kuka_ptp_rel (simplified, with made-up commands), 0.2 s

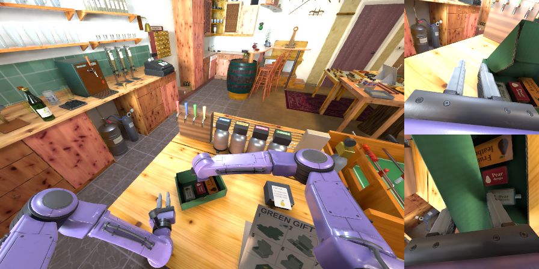R joints 87 35 79 107 -101 -85 16, 546 -86 182, 49 -1 -87, -87 0 -49, 54. L joints 85 21 40 118 -57 125 91, 476 99 142, 99 0 -17, 0 -100 1, 26. Torso joints 840. Base. Camera 133 -15 767, 77 -15 -62, -19 -98 0

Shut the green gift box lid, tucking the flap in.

R: PTP_REL {A1 -1.33, A2 -0.59, A3 -1.67, A4 0.04, A5 -2.81, A6 1.28, A7 1.37}
R: GRIP(57.8)
L: PTP_REL {A1 0.04, A2 0.30, A3 -0.05, A4 0.05, A5 0.03, A6 -0.35, A7 0.28}
SET_base({forward 0.0, left 0.0, turn_left -0.04})
